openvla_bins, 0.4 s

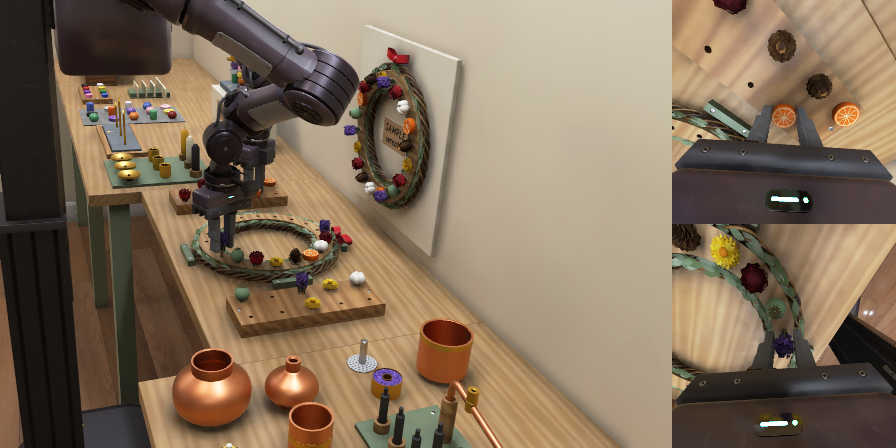R -226 38 1406, -7 91 40, -65 26 -71, 24. L -199 -82 1723, -7 91 40, 48 -32 82, 33. Base. Camera 664, 7 -91 -40

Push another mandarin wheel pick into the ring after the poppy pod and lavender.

128 136 132 123 175 148 0 128 128 128 128 128 129 0 128 128 128
